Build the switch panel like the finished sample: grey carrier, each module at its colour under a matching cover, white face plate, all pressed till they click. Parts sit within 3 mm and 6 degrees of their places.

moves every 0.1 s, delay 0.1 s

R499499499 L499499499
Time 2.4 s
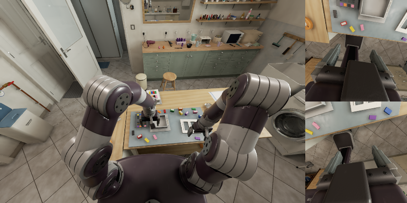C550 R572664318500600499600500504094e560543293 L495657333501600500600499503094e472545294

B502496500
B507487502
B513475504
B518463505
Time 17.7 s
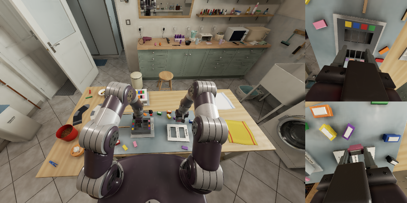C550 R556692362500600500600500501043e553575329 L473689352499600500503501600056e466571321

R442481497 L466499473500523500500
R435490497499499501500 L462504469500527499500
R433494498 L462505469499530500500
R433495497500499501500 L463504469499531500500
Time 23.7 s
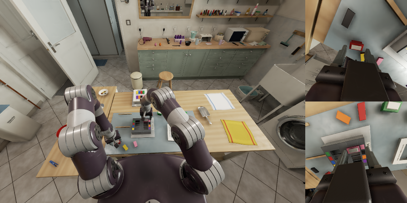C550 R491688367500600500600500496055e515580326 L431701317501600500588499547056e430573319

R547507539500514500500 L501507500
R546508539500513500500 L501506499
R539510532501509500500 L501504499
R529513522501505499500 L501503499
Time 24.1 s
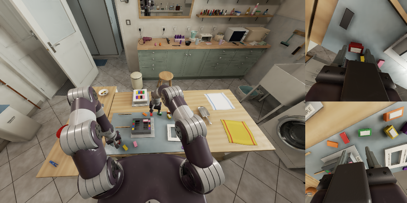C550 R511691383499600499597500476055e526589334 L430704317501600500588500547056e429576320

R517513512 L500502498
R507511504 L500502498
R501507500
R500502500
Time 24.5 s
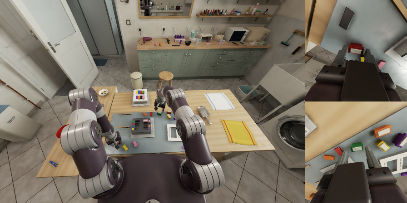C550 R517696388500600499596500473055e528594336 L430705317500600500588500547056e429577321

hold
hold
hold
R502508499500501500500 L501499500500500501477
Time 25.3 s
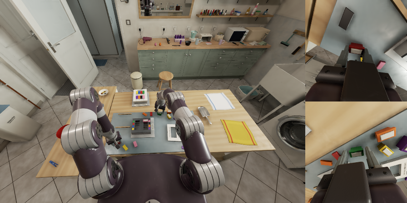C550 R518703389500600500596499472055e529600337 L430705317499600500588500547043e430577321

R500501499
hold
R501499499
hold
hold
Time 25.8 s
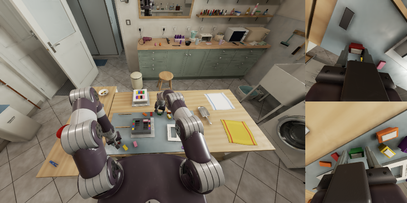C550 R518705389500600500596500472055e529601338 L430705317500600500588500547043e430577321

hold
R500499499500500501477
hold
R501499499
hold
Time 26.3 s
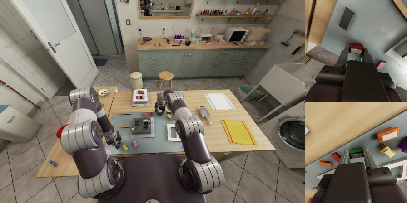C550 R518705389500600500596500472043e529601338 L430705317500600500588500547043e430577321

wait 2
R500492499
R500481499500498500500
R493468495500496500500
R480457488500494500500
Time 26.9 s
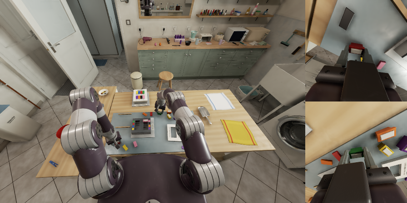C550 R517699388500600500596500474043e528594336 L430705317500600500588500547043e430577321

R464459480500491500500
R449474472499489500500
R440486468499488500500
R438492468499488500500
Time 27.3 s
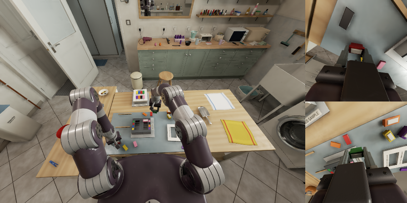C550 R502686381500600501599500485043e521584331 L430705317499600500588500547043e430577321

R440493469499489501500
R445494470500491501500
R455498475500494501500
R468505482
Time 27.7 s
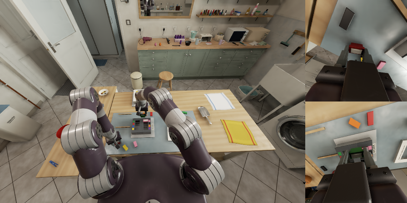C550 R474683367500600501600500503043e504582321 L430705317500600500588500547043e430577321

R482510490
R493512496
R499510498
R500504498500499500500
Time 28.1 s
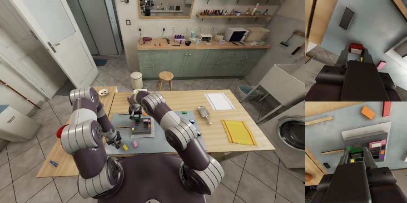C550 R467687364500600500600500504043e501586320 L431705317500600500588500547043e430577321

hold
hold
hold
hold
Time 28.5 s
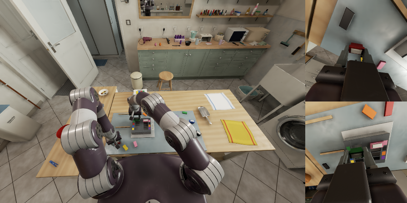C550 R467688364500600500600500505043e500587321 L431705317500600500588500547043e430577321

R502507499
R502514499
R502514499
R501511499
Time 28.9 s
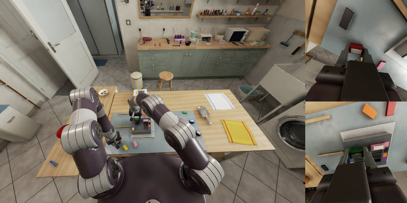C550 R467692363500600499600500505043e500589321 L430705317500600500588500547043e430577321

R501506499
hold
hold
R501501498500501500500
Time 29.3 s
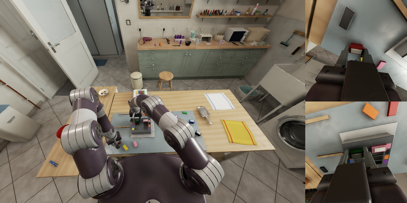C550 R467694364500600500600500505043e499592322 L430705317500600500588500547043e430577321

hold
hold
R501506499
R501511499
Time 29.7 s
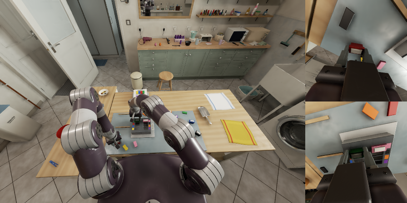C550 R467694364500600500600500504043e499592322 L430705317500600500588500547043e430577321

R502513499
R502514498
R503518498
R503520497
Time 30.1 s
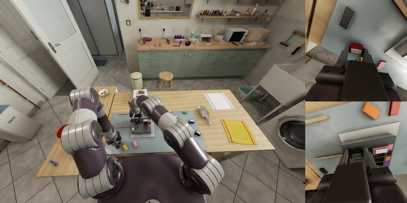C549 R467697365499600500600501504043e499594323 L430705318500600500588500547043e429578322

R502510498
R502502499
R502500499
hold
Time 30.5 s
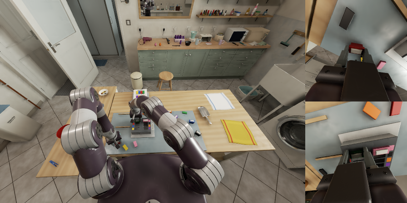C550 R467698364499600500600501504043e499595323 L430705317500600500588500547043e430577321

hold
hold
R501499499500500500500
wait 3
R501499499500500500512
hold
